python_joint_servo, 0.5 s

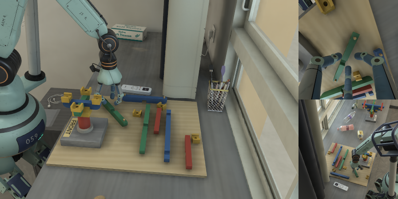R joints -32 9 126 -9 37 -11, 297 195 868, 0 0 -100, 64 76 0, 37, tips 0 -27 146, 23 13 147, -23 13 147. Torso joints 186. Base. Camera 801 -591 1466, -33 77 -54, 91 41 3
arm.servo_j([-0.553, 0.154, 2.193, -0.157, 0.639, -0.199])
arm.gripper.move(0.037)
arm.move_thumb(0.000, -0.027, 0.146)
arm.move_index(0.023, 0.013, 0.147)
arm.move_middle(-0.023, 0.013, 0.147)
torso.move(0.186)
base.move(0.000, 0.000, 0.000)

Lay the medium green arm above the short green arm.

arm.servo_j([-0.563, 0.158, 2.200, -0.165, 0.622, -0.300])
